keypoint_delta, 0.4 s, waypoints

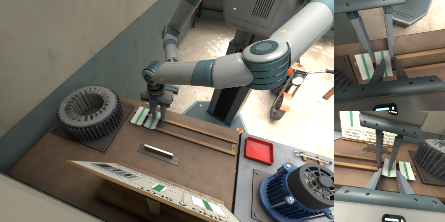R -33 644 521, -31 43 -85, -94 0 34, 51. L -24 641 483, 4 100 -1, 94 -4 -34, 32. Base. Camera 670, 2 77 63, 100 -2 0

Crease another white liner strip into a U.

R500491500494498502507499496 L500504500506499499497500502 B500500500
